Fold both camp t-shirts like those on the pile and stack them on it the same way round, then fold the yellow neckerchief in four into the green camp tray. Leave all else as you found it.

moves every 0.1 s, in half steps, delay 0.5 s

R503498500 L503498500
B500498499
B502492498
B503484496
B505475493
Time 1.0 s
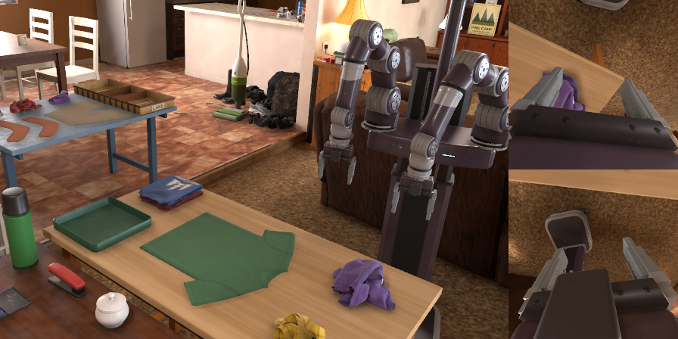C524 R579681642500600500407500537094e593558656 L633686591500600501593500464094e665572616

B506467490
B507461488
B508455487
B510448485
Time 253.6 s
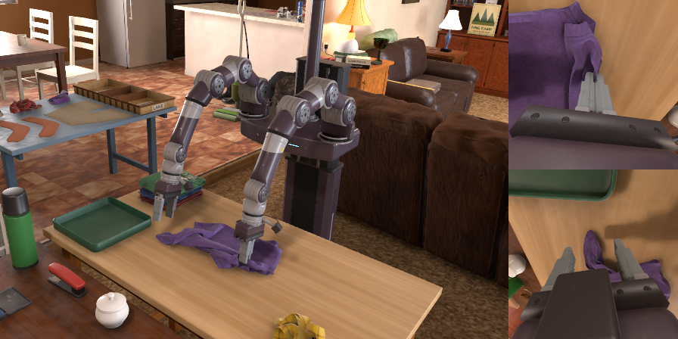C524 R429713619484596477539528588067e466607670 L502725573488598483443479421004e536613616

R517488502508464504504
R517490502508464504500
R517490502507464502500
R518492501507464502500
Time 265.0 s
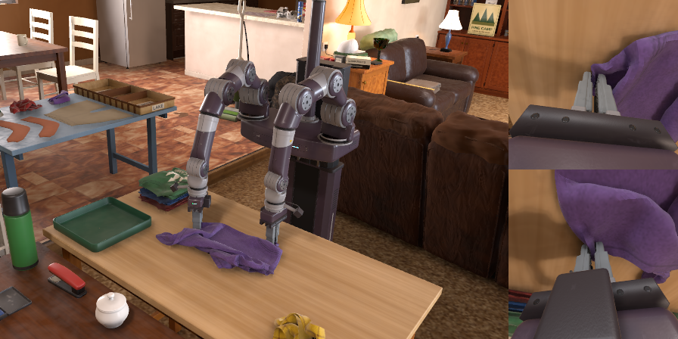C524 R458729632500600500489500401011e475613665 L526731612500600499441499419010e538605625

R502504503 L502502503500500500500
hold
L504504502
hold
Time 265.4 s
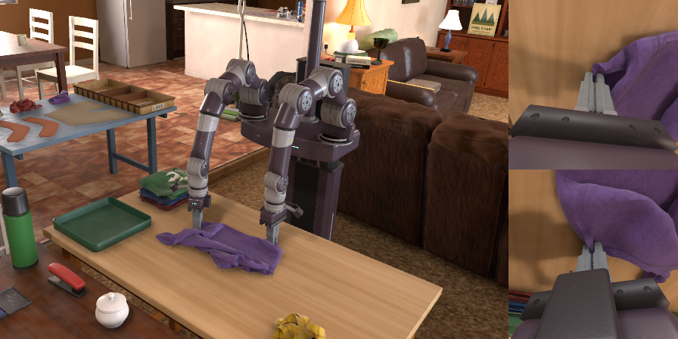C524 R458729632500600499489499401007e475613665 L526731612500600500441500419005e538605625

hold
L502502503
hold
hold
R502490506500506500500 L506486501500500500500
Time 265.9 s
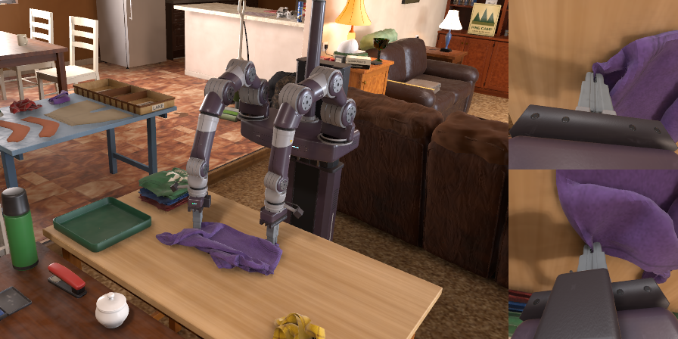C524 R458729632500600499489499401003e475613665 L526731612500600500441500419003e538605625

R506474508498512501500 L506470498498500501500
R505462506497514502500 L505460496497500502500
R505460506497514502500 L508456497497500502500
R502458503497514502500 L506452495497500502500
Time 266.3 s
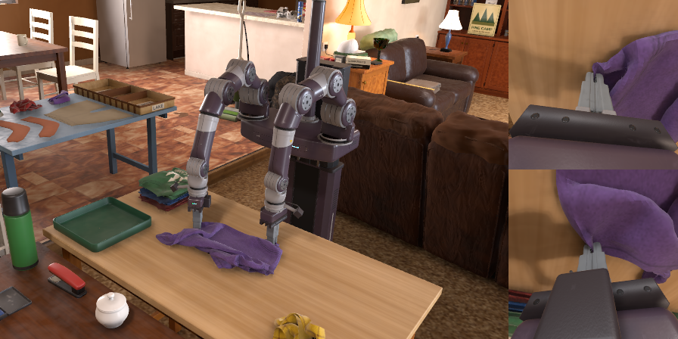C524 R458729632500600499489499401003e475613665 L526731612500600500441500419003e538605625

R501456502497514502500 L504450492497500502500
R500452500495516504500 L503446488495500504500
R500448497492518503500 L503440485494500505500
R500446497492518503500 L499434478492500506500
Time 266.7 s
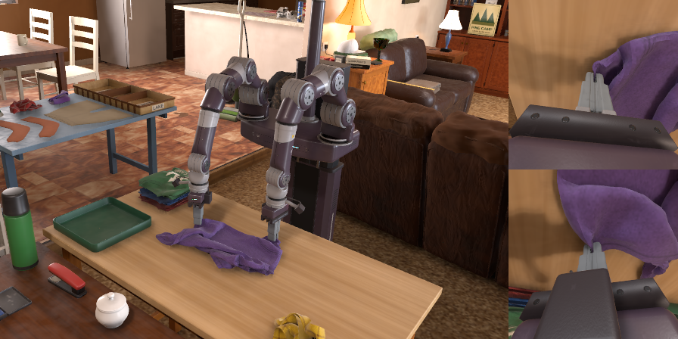C524 R459724633499600498482498402003e476608667 L527725611499600498441498419003e540600626

R499442496491518504500 L495432471492500506500
R498440491490518503500 L492428466491500504500
R500438490490518503500 L489424463491500504500
R498436491491518504500 L487424460492500506500
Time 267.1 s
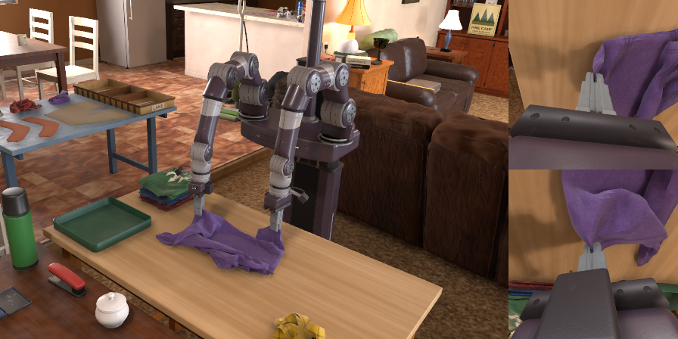C524 R459715633496600495471494405003e478599670 L528714609496600495441494420003e544590628

R498434491491518504500 L487424460492500506500
R497434490490518503500 L485424461490500507500
R497436490490516503500 L484424462490498507500
R494436489489510506500 L482426463490500507500
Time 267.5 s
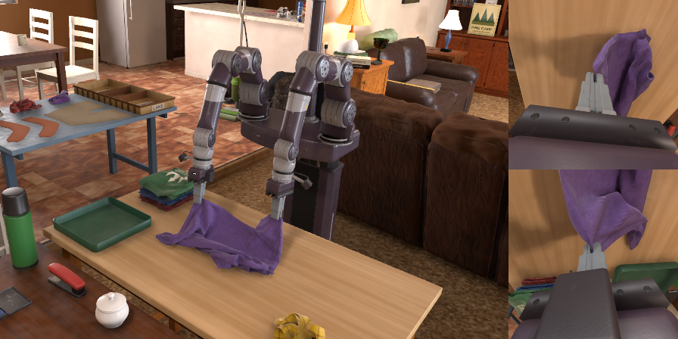C524 R459701631492599487457485411003e481587676 L526697602491599488441485420003e552577634

R492434486489504508500 L482428463489500508500
R491432482489502508500 L482428463486500508500
R489432478487502510500 L481426465486500508500
R485430477487500510500 L479426463487500510500
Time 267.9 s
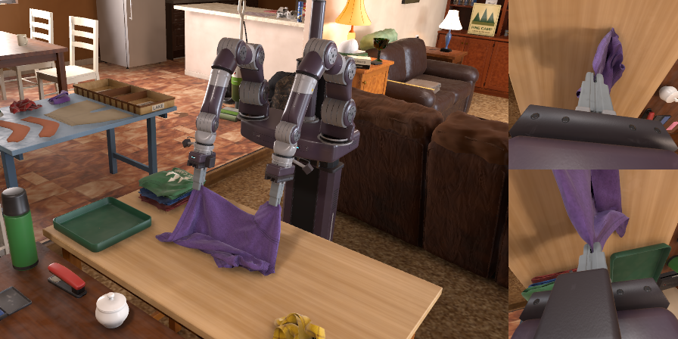C524 R458688629487597482447478418003e484580681 L524683594487598482442478421003e556570638

R483430475487500510500 L478426461487500510500
R481430472487500510500 L478428464487500510500
R481428469487500510500 L478428464486500511500
R480430470487500510500 L478430464486500511500
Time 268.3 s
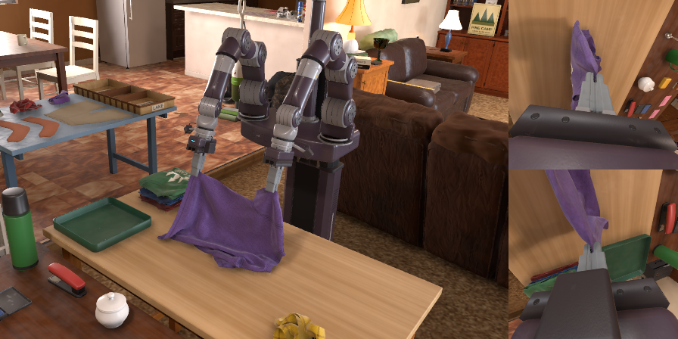C524 R456674626481595474445468423003e488572687 L520667585481595474444468424003e560565642

R480430470487500510500 L478432464487500510500
R481434472486500508500 L477432467487500510500
R481434472484500509500 L477432470487500510500
R479436473487500510500 L478436471487500510500
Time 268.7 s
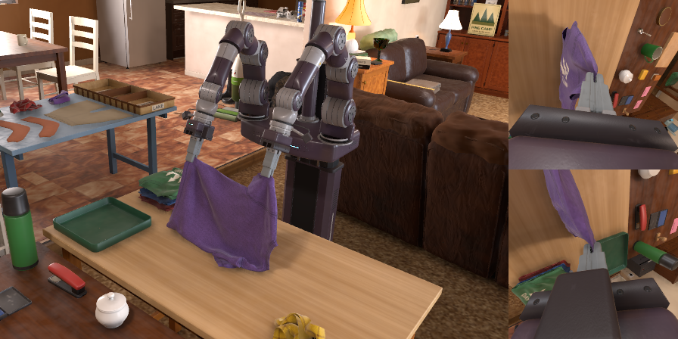C524 R453658620474590465447457427003e490567692 L515651577475591466446458427003e562561645

R481436475489500508500 L479438473489500508500
R481440475490500507500 L479440473490500507500
R481442475490500507500 L479440473490500507500
R481444475490500507500 L481442475490500507500
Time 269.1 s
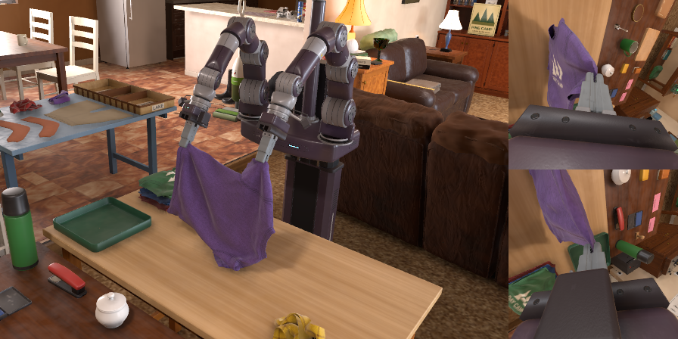C524 R449644613469585457450447431003e491564694 L510636568469585457450447432003e563559646

R479444476489500508500 L482442476489498508500
R478442474489500508500 L483444478489498508500
R482448476490500507500 L483450481489500506500
R489468486 L489468488
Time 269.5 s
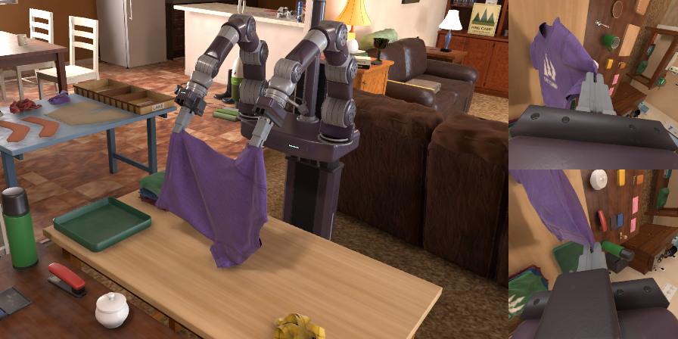C524 R444630607464579451454439436003e491563695 L505622561464579451453439436003e563559646

L498488497497500502500
hold
R502496503498500501500
hold
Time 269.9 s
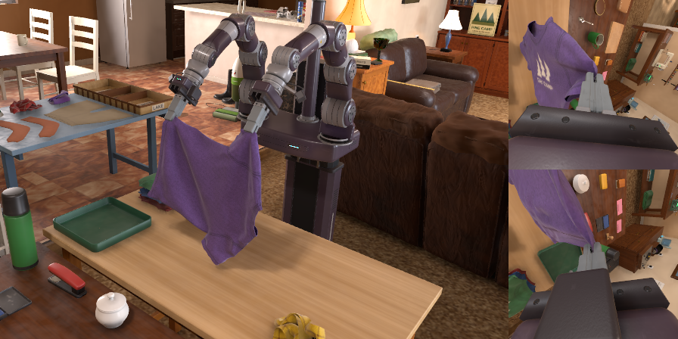C524 R440618601460573445457432440003e490562694 L501610555460574445457432440003e562558644

hold
hold
hold
L500498503
